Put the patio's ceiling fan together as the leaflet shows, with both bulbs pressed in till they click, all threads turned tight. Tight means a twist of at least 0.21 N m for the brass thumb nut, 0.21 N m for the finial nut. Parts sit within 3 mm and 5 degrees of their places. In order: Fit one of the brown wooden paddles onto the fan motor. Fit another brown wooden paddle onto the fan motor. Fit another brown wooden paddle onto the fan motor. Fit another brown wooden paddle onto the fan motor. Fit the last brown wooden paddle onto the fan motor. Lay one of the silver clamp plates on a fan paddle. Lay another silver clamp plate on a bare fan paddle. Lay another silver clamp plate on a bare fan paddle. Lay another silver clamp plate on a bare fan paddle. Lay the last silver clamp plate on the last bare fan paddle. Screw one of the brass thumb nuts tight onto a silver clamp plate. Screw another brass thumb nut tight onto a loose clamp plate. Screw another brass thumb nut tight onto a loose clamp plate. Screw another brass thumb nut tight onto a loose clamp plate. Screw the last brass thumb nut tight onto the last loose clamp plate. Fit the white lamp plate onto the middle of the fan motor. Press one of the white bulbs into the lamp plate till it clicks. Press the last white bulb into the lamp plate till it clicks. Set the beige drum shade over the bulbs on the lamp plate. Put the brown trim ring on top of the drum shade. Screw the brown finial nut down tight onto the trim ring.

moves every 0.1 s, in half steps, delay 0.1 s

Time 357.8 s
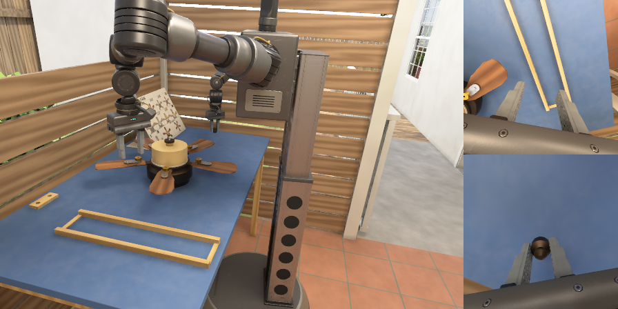C524 R485658694500600500417500445027e526542697 L430601460500600500428500431048e454511409

R455432387499390498500
R455432388499390498500
R457430388499390498500e434484493
R457430388500390500500
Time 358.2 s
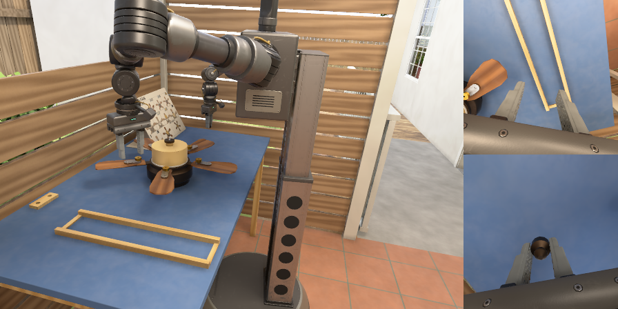C524 R477644673500600501473500404027e521541697 L430601460500600500428500431048e454511409

R458432390500392500500
R457432388499392498500
R457434386499392498500e384468464
R456442384499390498500e372456447
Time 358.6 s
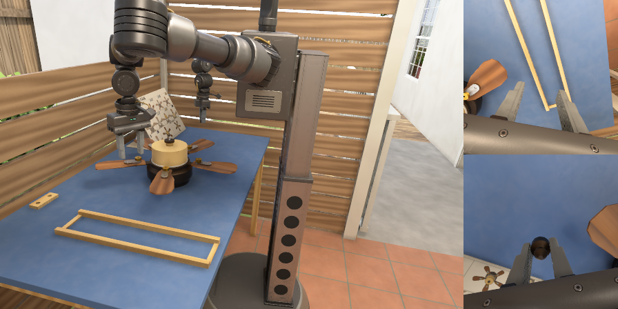C524 R469631652499600501544501410027e505537693 L430601460500600500428500431048e454511409

R455452382499390498500e365444432
R453466376499390498500e361450415
R451480375500392500500e367462402
R452492373500390500500
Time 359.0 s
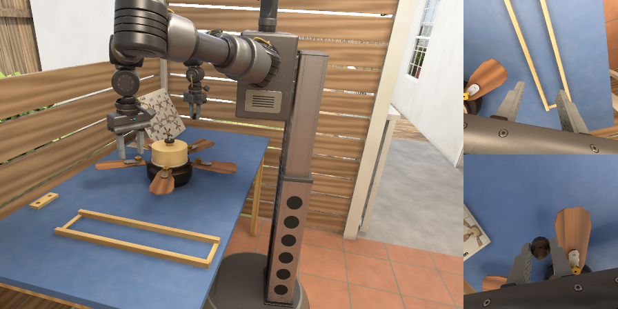C524 R460620630500600501593500463027e479528681 L430601460500600500428500431048e454511409

R451498371498390501500
R451502371497392499500
R451502371497392499500
R451502369500392500500e422494370
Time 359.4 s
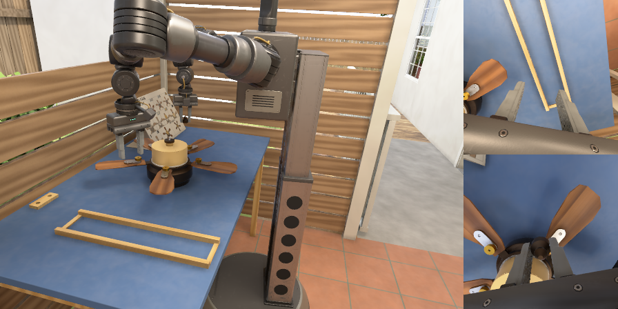C524 R451619605500600500594500534027e457526660 L429601460500600500428500431048e454511409

R451502371500392500500e434488368
R454502378500398500500
R459500393498410501500
R468500418498430501500
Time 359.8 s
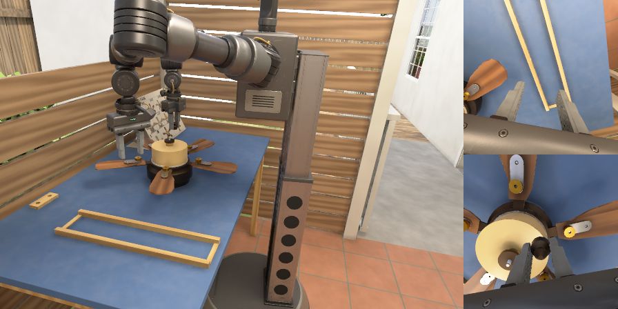C524 R442619581501600501550499587027e444525635 L429601460500600500428500431048e454511409

R478502442498450501500
R488502472499474503500
hold
R500502500500498500500
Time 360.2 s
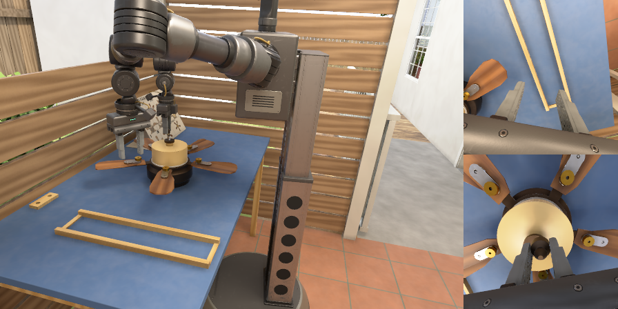C524 R437619568500600500515500599027e440525623 L430601460500600500428500431048e454511409

hold
hold
hold
R509504490
R519508481
